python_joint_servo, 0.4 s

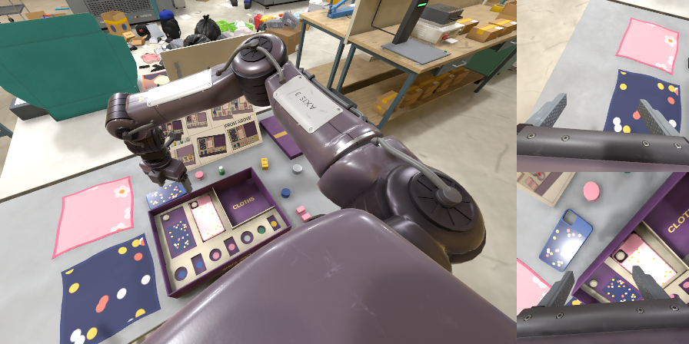R joints 98 15 -112 76 -72 12 27, 545 -70 145, 0 1 -100, -83 -56 0, 89. L joints 1 -1 27 134 67 -107 -88, 411 403 217, 64 0 -77, 0 -100 0, 110. Torso joints 796. Base. Head -41 53. Camera 111 -48 679, 45 -40 -80, -66 -75 0
right.servo_j([1.709, 0.258, -1.961, 1.319, -1.252, 0.217, 0.479])
right.gripper.move(0.089)
left.servo_j([0.011, -0.025, 0.469, 2.335, 1.161, -1.869, -1.529])
left.gripper.move(0.110)
torso.move(0.796)
base.move(0.000, 0.000, 0.000)
head.move(-0.718, 0.927)

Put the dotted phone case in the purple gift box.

right.servo_j([1.711, 0.136, -1.999, 1.092, -1.262, 0.310, 0.655])
right.gripper.move(0.092)
